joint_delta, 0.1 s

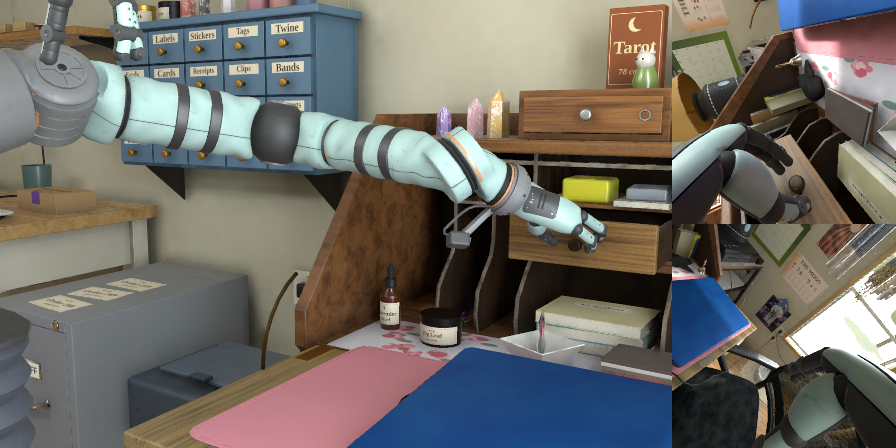R joints 144 39 -88 108 -112 96 -111, 401 54 1153, 0 0 -100, 100 0 0, 81, tips 13 -10 103, 18 89 104, 3 90 105. L joints 49 74 -41 74 37 -67 29, 603 633 935, 0 84 -54, -100 0 0, 34, tips 12 -16 104, 18 -62 105, 4 -62 105. Torso joints 212. Camera 882 -305 1106, -56 81 -15, 82 57 -1

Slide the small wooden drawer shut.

L497492488467443531496501t500500500i500500500m500500500
